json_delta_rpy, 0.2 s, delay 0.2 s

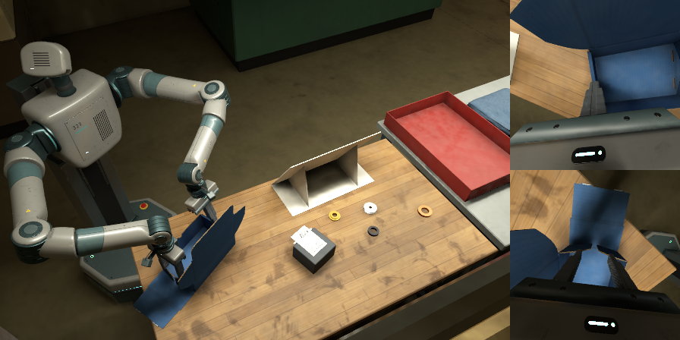R 666 -217 89, -1 1 -100, -100 3 1, 64. L 668 25 95, 25 6 -97, -4 -100 -7, 0. Base. Camera 1301 -605 1348, -38 55 -74, 84 55 -3

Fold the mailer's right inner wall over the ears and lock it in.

{"right": {"position": {"x": 0.4, "y": -0.2, "z": -0.5}, "rotation": {"roll": 0.2, "pitch": 0.2, "yaw": -0.2}, "grip": 0.35}}
